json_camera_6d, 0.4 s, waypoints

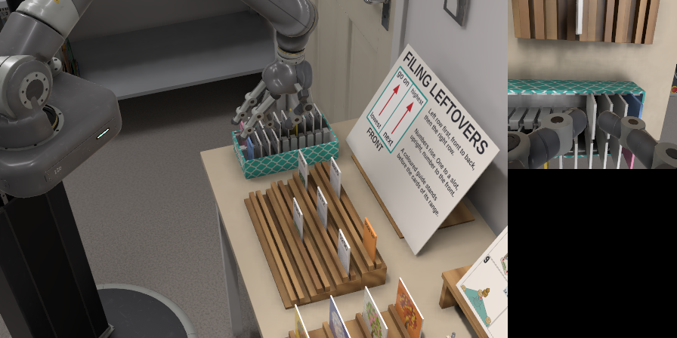R 68 -111 1637, -7 77 64, -96 13 -25, 10, tips 0 -18 175, 30 104 172, 0 16 178, -30 106 171. Base. Camera 1946, -5 -74 -67
{"arm": {"position": [0.068, -0.111, 1.637], "rotation": [0.270, 0.631, -0.727, -0.961, 0.125, -0.248], "gripper": 0.010, "thumb": [0.000, -0.018, 0.175], "index": [0.030, 0.104, 0.172], "middle": [0.000, 0.016, 0.178], "ring": [-0.030, 0.106, 0.171]}, "base": [0.000, 0.000, 0.000]}

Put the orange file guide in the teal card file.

{"arm": {"position": [0.131, -0.047, 1.520], "rotation": [0.270, 0.632, -0.727, -0.960, 0.121, -0.252], "gripper": 0.012, "thumb": [0.000, -0.018, 0.175], "index": [0.030, 0.124, 0.157], "middle": [0.000, 0.017, 0.178], "ring": [-0.030, 0.124, 0.157]}, "base": [0.000, 0.000, 0.000]}
